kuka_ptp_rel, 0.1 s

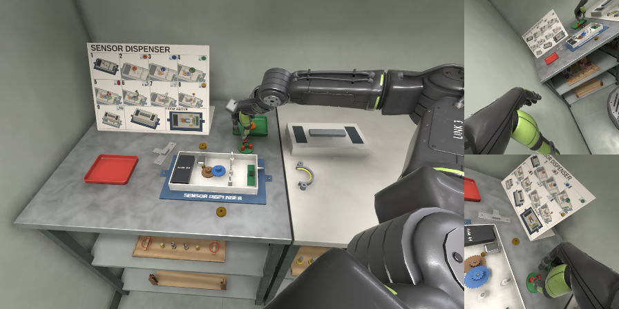R joints 105 75 -113 107 64 -51 48, 504 -382 901, 2 1 -100, 100 -8 2, 8, tips 15 30 125, 15 63 126, 7 43 74, -10 40 66, -22 40 58. L joints -18 69 70 122 107 -107 -7, 267 414 1075, 0 0 -100, -85 53 0, 96, tips 15 12 123, 21 -106 124, 4 -106 125, -13 -107 122, -28 -104 102. Torso joints 369. Base. Head -36 45. Camera 86 -48 1341, 57 -41 -71, -59 -81 0

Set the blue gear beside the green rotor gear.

R: PTP_REL {A1 -0.89, A2 -2.97, A3 0.85, A4 3.62, A5 -3.57, A6 -6.92, A7 12.31}
R: GRIP(8.2)
